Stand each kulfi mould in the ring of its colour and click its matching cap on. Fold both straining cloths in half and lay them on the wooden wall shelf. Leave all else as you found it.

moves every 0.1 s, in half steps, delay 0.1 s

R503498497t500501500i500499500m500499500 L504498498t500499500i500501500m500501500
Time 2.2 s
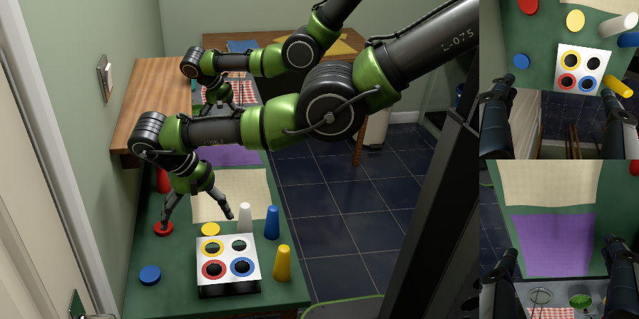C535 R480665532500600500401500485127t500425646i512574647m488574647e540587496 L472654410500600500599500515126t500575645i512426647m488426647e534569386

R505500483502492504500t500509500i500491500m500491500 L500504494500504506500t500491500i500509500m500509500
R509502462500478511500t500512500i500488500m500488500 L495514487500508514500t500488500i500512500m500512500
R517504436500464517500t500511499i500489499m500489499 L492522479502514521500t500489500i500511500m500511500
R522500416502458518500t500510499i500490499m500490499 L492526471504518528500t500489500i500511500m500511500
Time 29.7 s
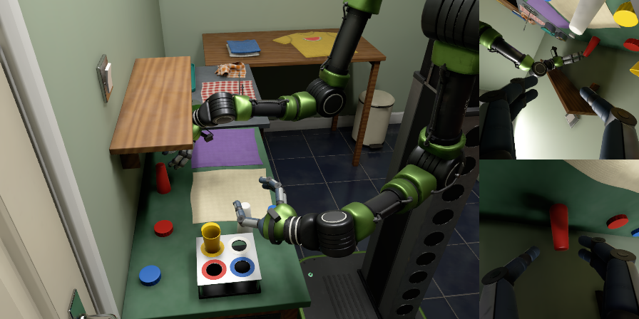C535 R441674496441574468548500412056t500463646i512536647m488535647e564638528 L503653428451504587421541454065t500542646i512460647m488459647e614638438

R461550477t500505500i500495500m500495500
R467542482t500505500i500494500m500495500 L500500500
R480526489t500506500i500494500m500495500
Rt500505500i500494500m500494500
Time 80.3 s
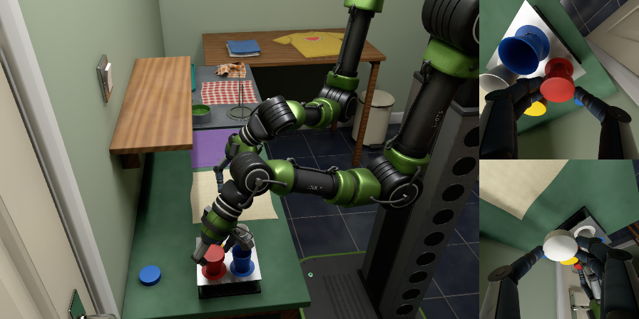C535 R490664444475589463583499444045t500470645i512532647m488531647e572638519 L480671400483597516434501425044t500530644i512468646m488469646e583639423

L506460503
L506474503
L501486501
hold
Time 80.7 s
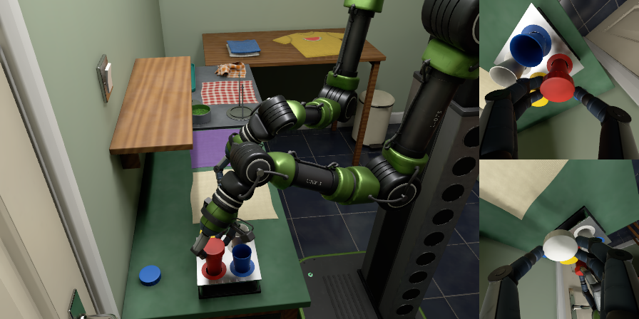C535 R491663444475589463583499444045t500470645i512532647m488531647e572638519 L480666400482597516434501425044t500530644i512468646m488469646e582639422

hold
hold
hold
L503508503t500479494i500518497m500519496
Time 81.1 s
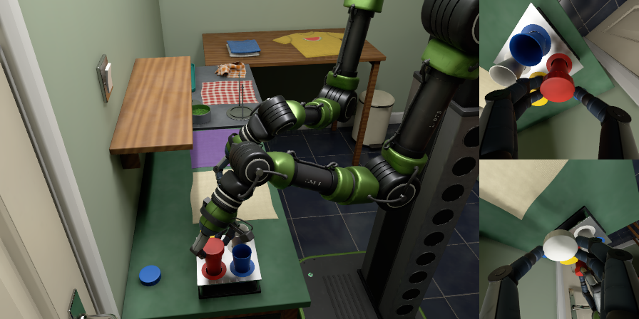C535 R491663444475589463583499444045t500470645i512532647m488531647e572638519 L480667400482597516434501425044t500530644i512468646m488469646e582639422

L503520503t500482496i500515498m500516497
L501528501t500485497i500513498m500514497
L503528500t500487498i500511498m500512498
L503522500t500488498i500510498m500511498
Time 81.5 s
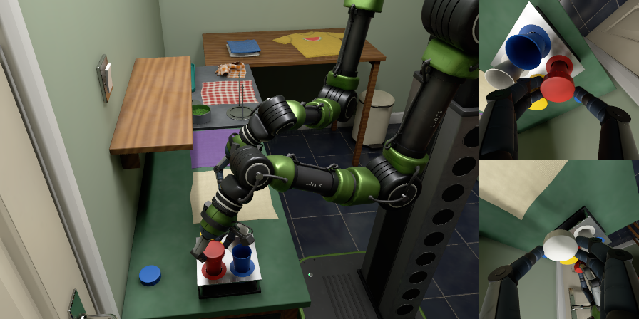C535 R491663444475589463583499444045t500470645i512532647m488531647e572638519 L480671400482597516434501425045t500530645i512468647m488468647e583639423

L501514501t500489498i500509498m500510498
L501506501
Lt500490497i500508498m500509498
Lt500490498
Li500507499
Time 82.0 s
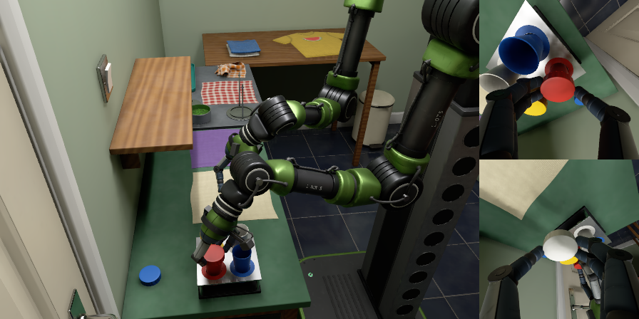C535 R491664444475589463583499444045t500470645i512532647m488531647e572638519 L480672400482597516434501425045t500531645i512468646m488468647e584639423

Lt500491498m500508499
Lt500493499i500505499m500506499
R504498493 L501498501t500498500i500502500m500502500
R505496483 L501494501t500501500i500499500m500499500
R506496473501498499500 L501486501t500502500i500498500m500498500
R509494467 L501476501t500503500i500497500m500497500
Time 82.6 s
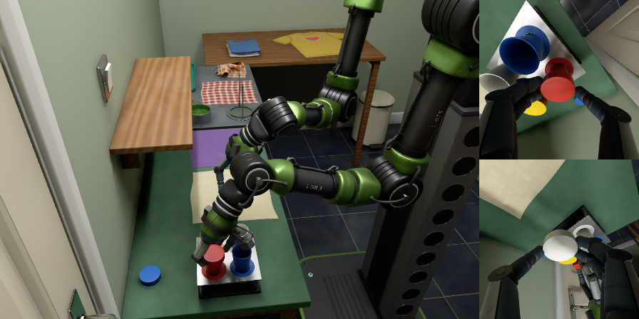C535 R491663441476590463583499444045t500470645i512532647m488531647e571637517 L480672400482597516434501425049t500533645i512467646m488467647e584639423

R510494463501498499500 L501462501t500504500i500496500m500496500
R510496460 L506452500t500506500i500495500m500495500
R509494459501498499500 L518450487t500505500
R512496459 L536454471t500504500
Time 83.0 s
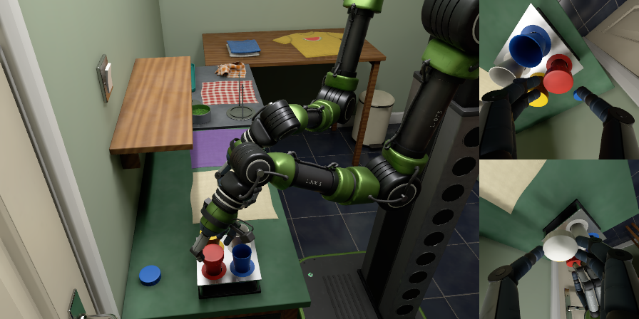C535 R492663434477590463583499445045t500470645i512532647m488531647e569636513 L481665399482597516434501425059t500538645i512462646m488462647e582639422

R510492457500498497500 L555462453500498500500
R512494459 L569468442
R510494460500500497500 L579472431500498500500
R510496463503500497500 L583476427500498500500
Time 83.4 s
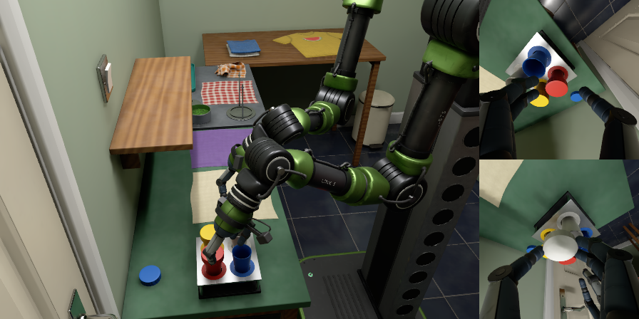C535 R494662427478591463584498445045t500470645i512532647m488531647e567634507 L491659389482597516435500424062t500540645i512461646m488461647e587640422

R509494464 L583482430
R508494469501498499500 L577486436500496500500
R506496476 L566490444
R505498483 L553490456
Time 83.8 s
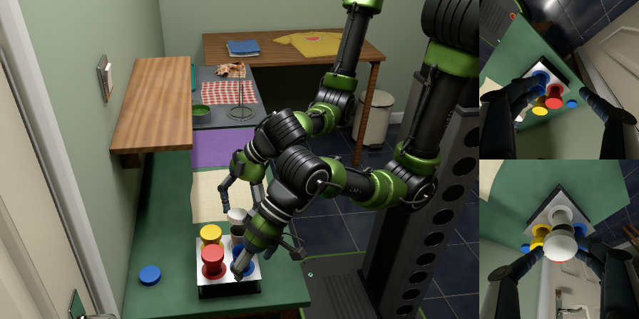C535 R495661421480591465584498446045t500470645i512532647m488531647e565632502 L505656377481597516436501423062t500540645i512461646m488461647e593640423

R505498491 L533494474
R503496497
hold
hold
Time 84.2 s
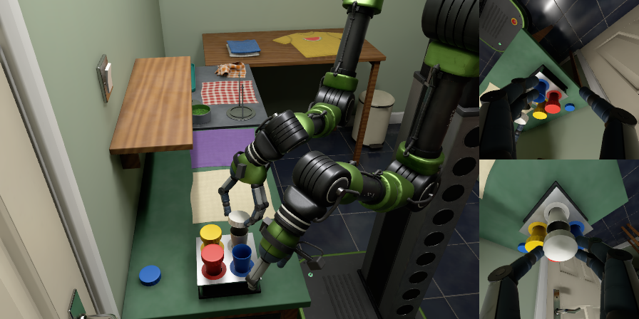C535 R495661419480591464584498446045t500470645i512532647m488531647e565632502 L509656374481597516436501423062t500540645i512461646m488461647e594640423

hold
R504516507501500499500
R507534510
R507542510
R503534506
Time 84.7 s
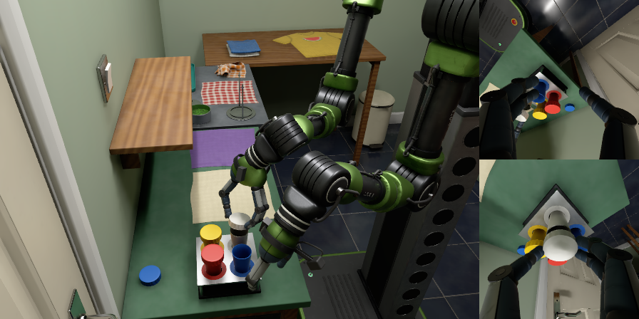C535 R496666420480592465584497446045t500470645i512532647m488531647e566632503 L509656374481597516436501423062t500540645i512461646m488461647e594640423

R499520499
R494510492
R495506490507500496500
R496508493515500490500
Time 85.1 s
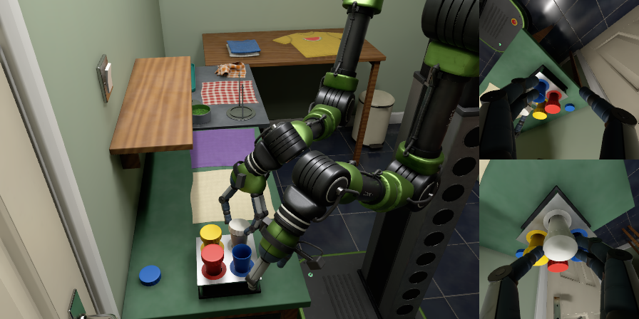C535 R495669419481592466584497446045t500470645i512532647m488531647e565632502 L509656374481597516436501423062t500540645i512461646m488461647e594640423

R498510496525500482500
R499512499529500481500
R500506500522500485500
L503498503
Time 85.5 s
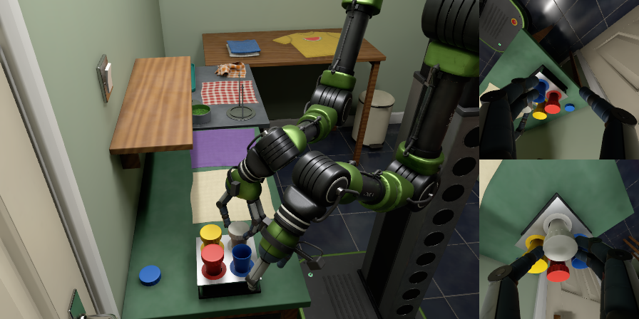C535 R495671419490598480584497446045t500470645i512532647m488531647e560626494 L509656374481597516436501423062t500540645i512461646m488461647e594640423

hold
hold
R503498503
Rt500512497i500488497m500487497
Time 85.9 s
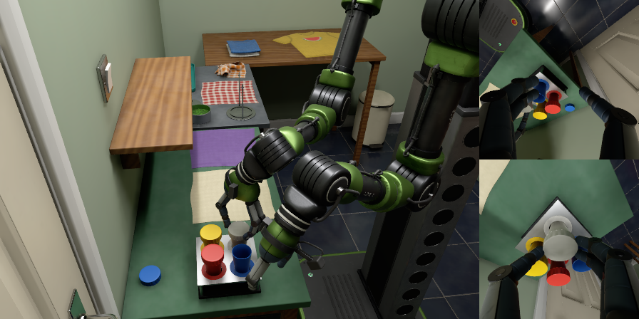C535 R495671419492598481584497445045t500470645i512532647m488531647e560626493 L509656374481597516436501423062t500540645i512461646m488461647e594640423

R501506501t500520494i500482495m500481495
R501510501t500523493i500480494m500479494
R503516503t500524492
R503518503i500480495
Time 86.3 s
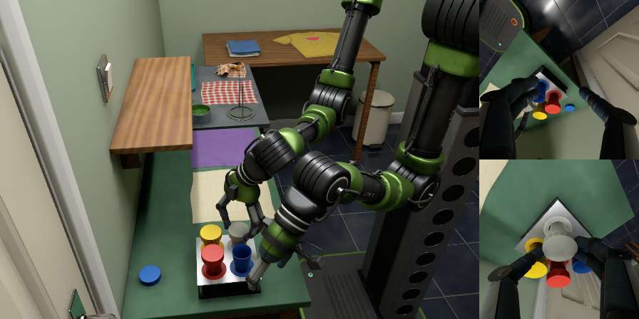C535 R495672419491598481584497446044t500470645i512531646m488530646e560626493 L509656374481597516436501423062t500540645i512461646m488461647e594640423

R503524503
R502528504
hold
R502524504
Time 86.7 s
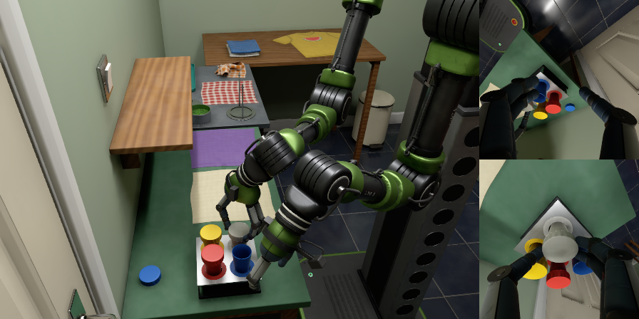C535 R495673419491598481584497445043t500471644i512532645m488530646e560626493 L509656374481597516436500423062t500540645i512461646m488461647e594640423

R503512503
R503498503
R503484503
R503470503
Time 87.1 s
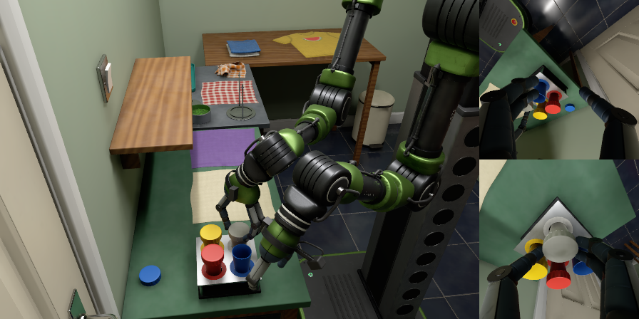C535 R495672419492598482584497445044t500471644i512532646m488530646e560626493 L509656374481597516436501423062t500540645i512461646m488461647e594640423

R503460503
R503460503
R503474503
R501486501
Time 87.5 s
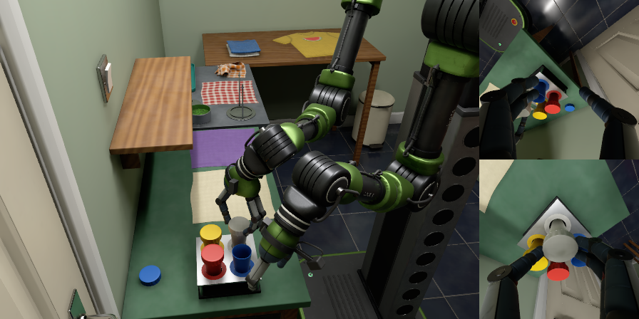C535 R495667419491598481584497446044t500471644i512532646m488530646e559626493 L509656374481597516436501423062t500540645i512461646m488461647e594640423

hold
hold
hold
R503510503t500522494i500482497m500482496
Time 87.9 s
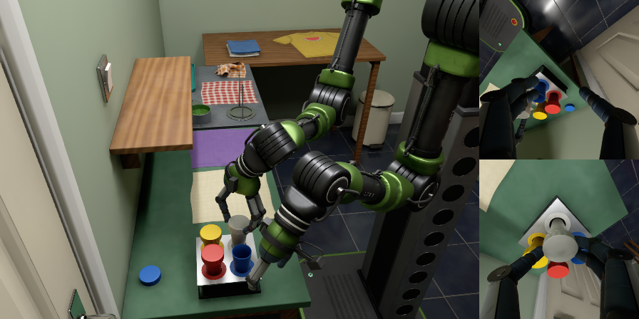C535 R495666419491598481584497446044t500471644i512532646m488530646e559626492 L509656374481597516436501423062t500540645i512461646m488461647e594640423

R503522503t500518495i500485497m500485496
R503530503t500515496i500487497m500487497
R503530503t500513497i500489498m500488498
R502522504t500512498i500490498m500490498
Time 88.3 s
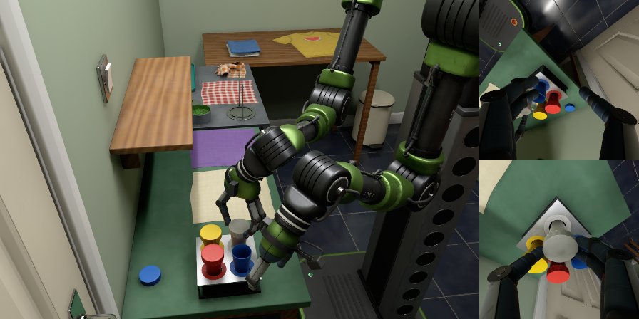C535 R495671419492598482584497445045t500470645i512532646m488531647e560626493 L509656374481597516436501423062t500540645i512461646m488461647e594640423

R502514504t500511498
R501506501t500510498i500491499m500491498
R501502501i500492499
Rt500510498
Rm500492499
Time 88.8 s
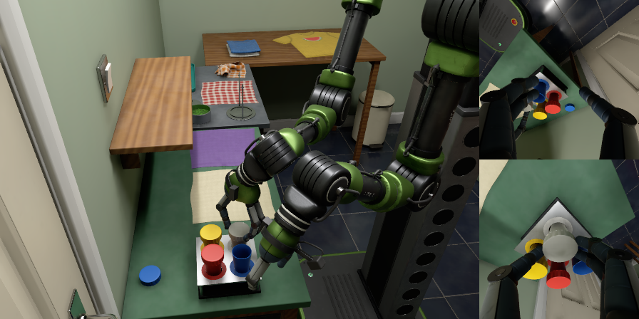C535 R495673419491598481584497446045t500470645i512532646m488531647e560626493 L509656374481597516436501423062t500540645i512461646m488461647e594640423

hold
Rt500507499i500494499m500494499 L499498501t500503500i500497500m500497500
R501498501t500502500i500498500m500498500 L483502503499498499500
R501494501t500499500i500501500m500501500 L465506505m500497500
R501486501t500498500i500502500m500502500 L448512508500496497500
R501476501t500497500i500503500m500503500 L435514510498494496500
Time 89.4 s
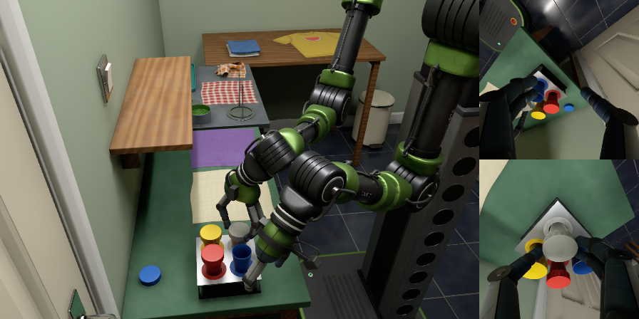C535 R495672419492598481584497445049t500468645i512534646m488533647e560626493 L504657374482597516437501422067t500543645i512459646m488459647e591640421

R501462501t500496500i500504500m500504500 L427516513498492496500
R502452507t500493500i500506500m500506500 L420518515498492496500
R501452523501498501500i500503500 L414522518498492496500
R498460542503498500500 L410524519497492494500
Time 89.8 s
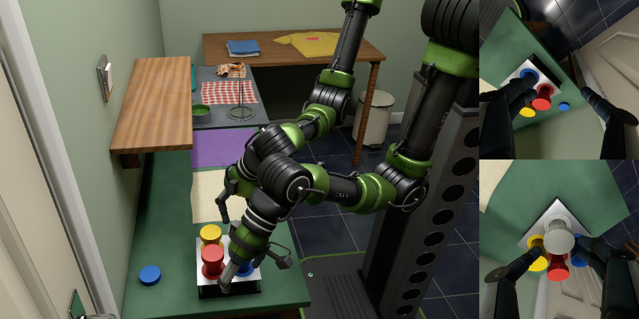C535 R495666419491598481584497446058t500463645i512538646m488537647e559626493 L492660376484598515440502420067t500543645i512459646m488458647e581638418

R498472567504496498500 L409526524497490494500
R495478584506496497500 L407528528497490494500
R494486602506494497500 L407530531496490496500
R493492615507492498500 L410532534496490496500
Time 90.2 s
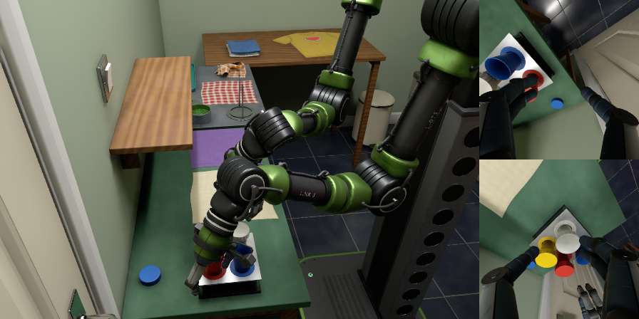C535 R494661430493598484585498447062t500460645i512539646m488539647e561630500 L476665380488598512445504416067t500543645i512459646m488458647e569635416

R492498625508492497500 L415536538496490496500
R492500630508492497500 L418538543496490496500
R494504635508492497500 L424540549496488496500
R494506637510492498500 L428542550496488496500
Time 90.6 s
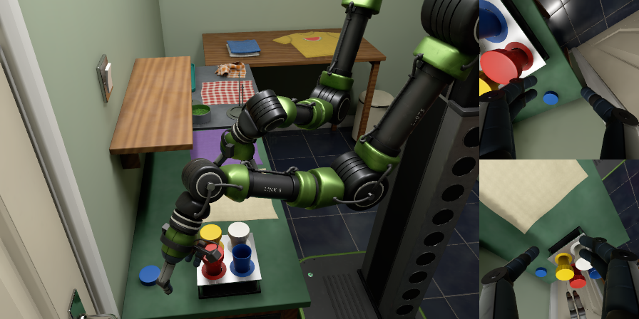C535 R493661452495599487587498452062t500460645i512539646m488539647e565635513 L461672386490599509450503413067t500543645i512459646m488458647e557630417

R494508637510492498500 L435542551494490497500
R492508636510492498500 L441542551494490497500
R494510629508492497500 L446540551496492499500
R493510623508492497500 L452538551496492499500
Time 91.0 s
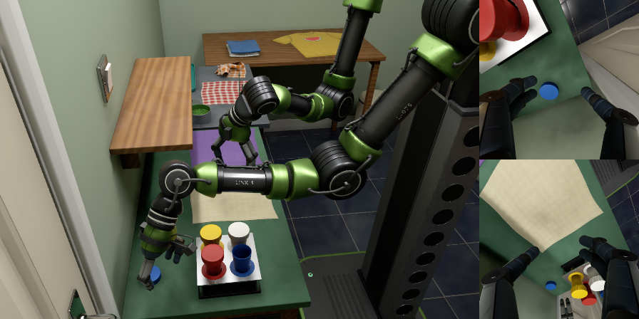C535 R491662478497600493590499457062t500460645i512539646m488539647e572639524 L448681396492600505457502410067t500543645i512459646m488458647e546624419

R494510610507492498500 L457534545496492499500
R496510598507494498500 L464530541
R496508579506494500500 L473524532497494500500
R499506562 L482518525
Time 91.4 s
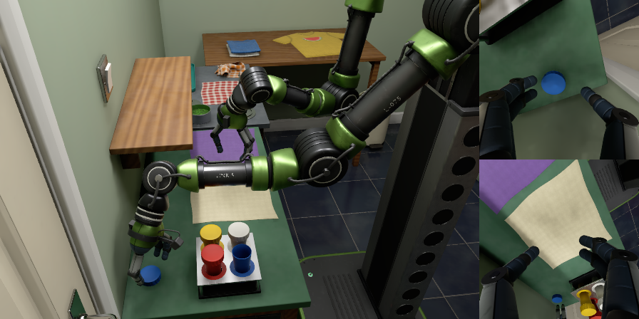C535 R490664494499600496592500460062t500460645i512539646m488539647e577640531 L441686402493600503460500408067t500543645i512459646m488458647e538618422

R501502537503498500500 L491508516
L496502507
L500498503500500500500
R500498500
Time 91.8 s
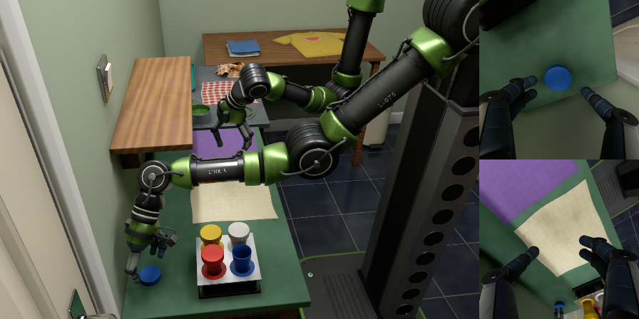C535 R490665501499600497592500461062t500460645i512539646m488539647e579640532 L439688405493600503461500408067t500543645i512459646m488458647e535616423

hold
hold
L503498500
L504498498
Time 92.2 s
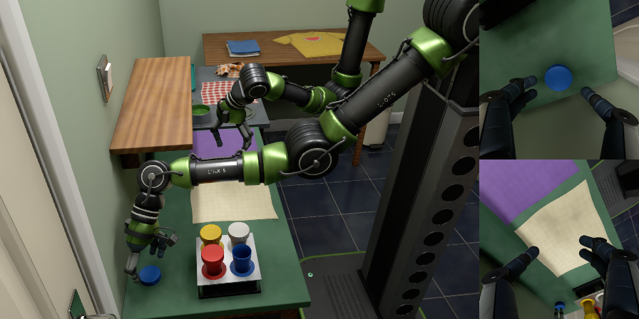C535 R490665501499600498592500461062t500460645i512539646m488539647e578640532 L439688405493600503461500408067t500543645i512459646m488458647e535616423

hold
hold
L501498499
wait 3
L503516500500498500500t500495500i500505500m500505500
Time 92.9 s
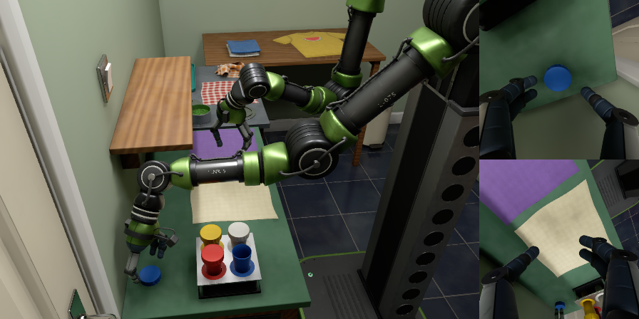C535 R490665501499600498592500461062t500460645i512539646m488539647e578640532 L439688405493600503461500408067t500543645i512459646m488458647e535616423

L503532500
L504546501t500495500i500505500m500505500
L501546501t500495500i500505500m500505500
L501532501t500495500i500505500m500505500
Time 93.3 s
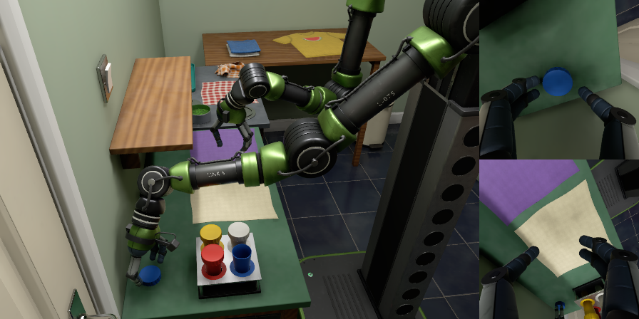C535 R490665501499600498592500461062t500460645i512539646m488539647e578640532 L440694405494600503462500407058t500538645i512463646m488463647e533614423

Lt500495500i500505500m500505500
Lt500495500i500505500m500505500
Lt500495500i500505500m500505500
Lt500501500i500499500m500505500
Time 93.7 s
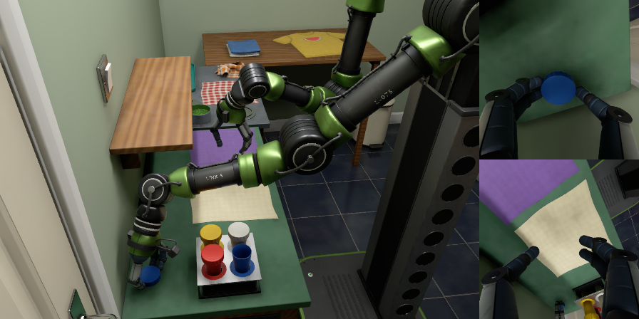C535 R490665501499600498592500461062t500460645i512539646m488539647e578640532 L440697405493600503462500407047t500533646i512468647m488469647e532613423

Lt500496499i500503499m500503499
Lt500492498i500506499m500505499
Lt500487497i500508498m500507498
Li500508499
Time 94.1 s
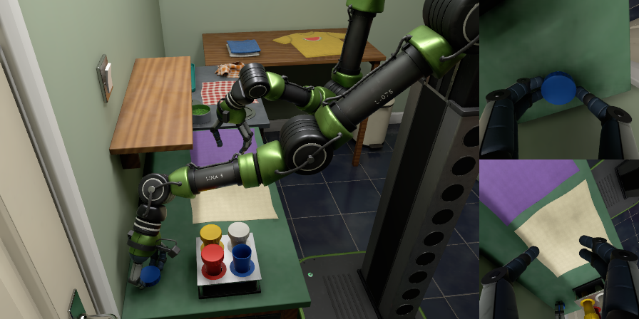C535 R490665501499600498592500461062t500460645i512539646m488539647e578640532 L439697405493600503462500407045t500531645i512469646m488469647e532613423

Li500509499m500509498
hold
L503496500
L503486500
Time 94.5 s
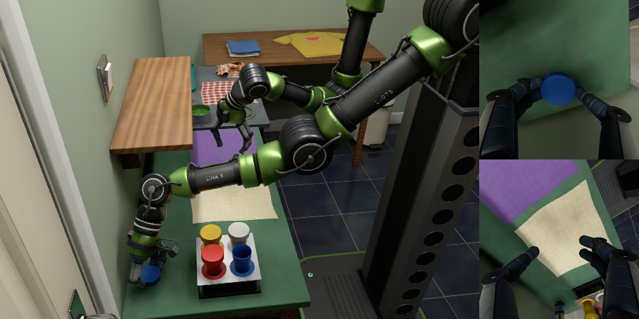C535 R490665501499600498592500461062t500460645i512539646m488539647e578640532 L440697405493600503462500407045t500531645i512468647m488469647e532613423

L506472500
L514454500501502501500
L530440501501506501500
L547426497503512503500
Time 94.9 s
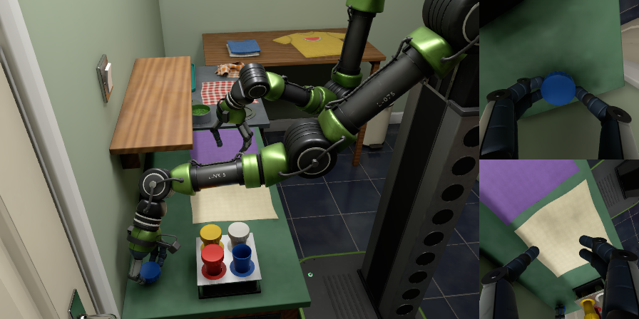C535 R490665501499600498592500461062t500460645i512539646m488539647e578640532 L441690405493600503461500408045t500531645i512469647m488469647e537618423

L562418498504516504500
L575414497506520506500
L585414498506522506500
L595416496507522507500
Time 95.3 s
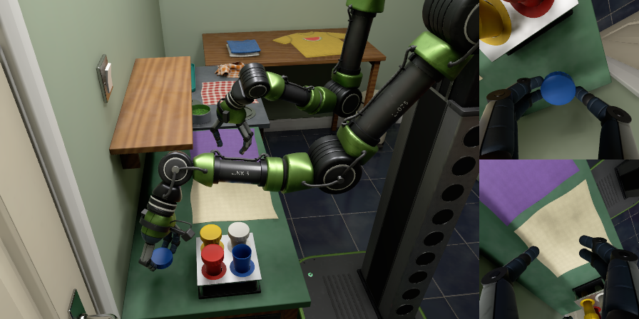C535 R490665501499600498592500461062t500460645i512539646m488539647e578640532 L453676404490599507451501413045t500531645i512469647m488469647e553629422

L603422496507524507500
L610434494507524507500
L614448496506526508500
L616464494507524510500
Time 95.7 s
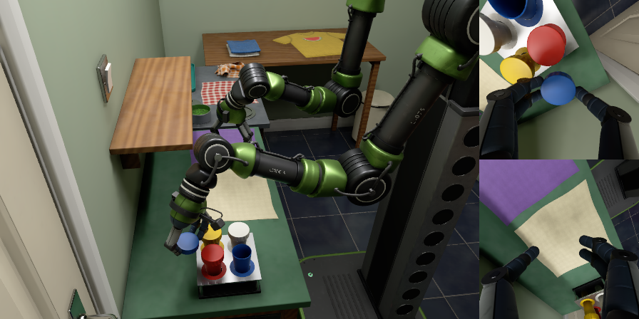C535 R490665501499600498592500461062t500460645i512539646m488539647e578640532 L473663403486598513438501422045t500531645i512469647m488469647e570636422

L616476494507522510500
L607488494506520508500
L598494496504518507500
L581500496504516504500
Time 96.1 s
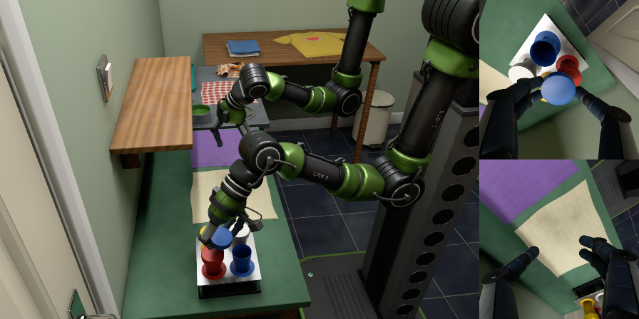C535 R490665500499600498592500461062t500460645i512539646m488539647e578640532 L489661402483597517430500429045t500531645i512469647m488469647e589640424

L564502497504512504500
L538502498
L520502499
hold
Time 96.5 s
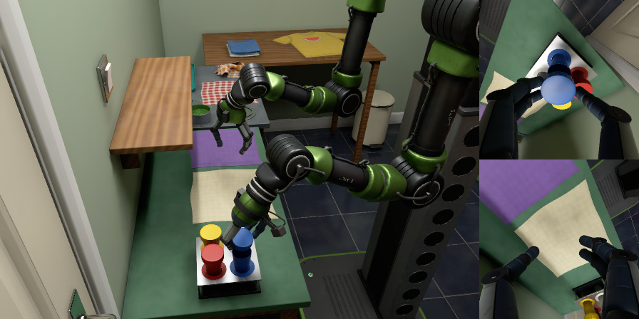C535 R490665501499600498592500461062t500460645i512539646m488539647e578640532 L497662401482596520426500433045t500531645i512469647m488469647e597640426

hold
hold
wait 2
L503516497500502500500
L504534493
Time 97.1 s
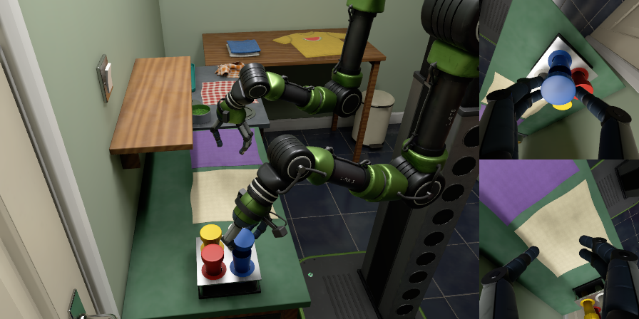C535 R490665500499600498592500461062t500460645i512539646m488539647e578640532 L497662401482596520426500433045t500531645i512469647m488469647e597640426

L504542493
L503534497
L497520503
L495510509499500499500
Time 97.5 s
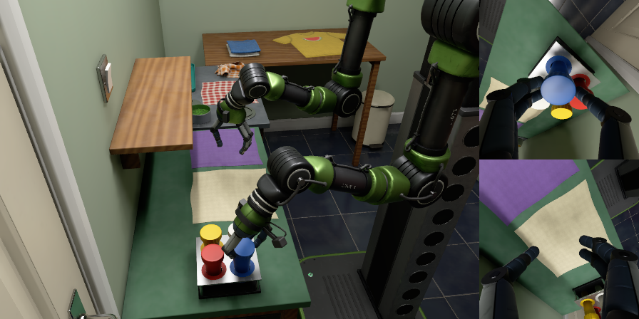C535 R490665500499600498592500461062t500460645i512539646m488539647e578640532 L497669401482596521426501433045t500531645i512469647m488469647e599640426

L493506510493500493500
L495508509485500486500
L497510506477500481500
L500512503474500478500
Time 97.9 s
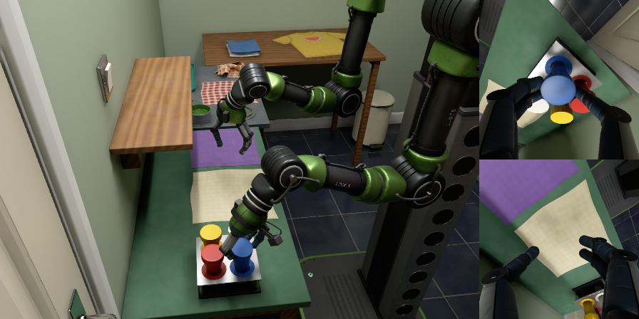C535 R490665500499600498592500461062t500460645i512539646m488539647e578640532 L497670402489598514426501433045t500531645i512469647m488469647e596640426

L501508501481500482500
hold
hold
hold
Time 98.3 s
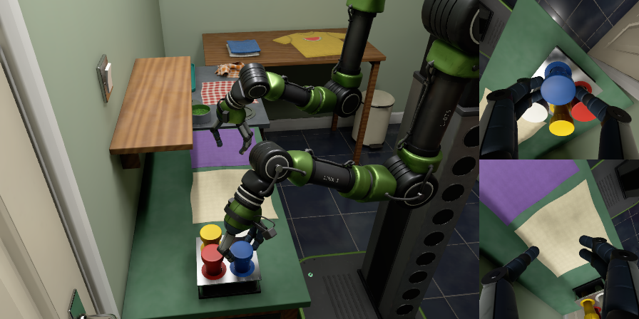C535 R490665501499600498592500461062t500460645i512539646m488539647e578640532 L497672402497600505426501433045t500531645i512469647m488469647e593640425

L501504501t500488498i500512497m500511498
L501512501t500480494i500518495m500517495
L501518501t500476493i500520494m500520495
L501520501i500520494
L501524501
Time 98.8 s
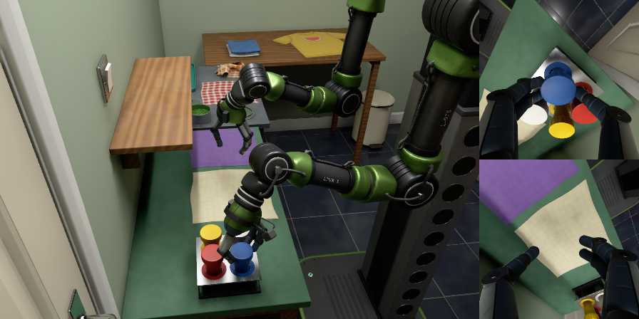C535 R490665501499600498592500461062t500460645i512539646m488539647e578640532 L497673402496600505426501433044t500530645i512469646m488470646e594640425

L503530500t500476493
hold
L503524500
L503514500
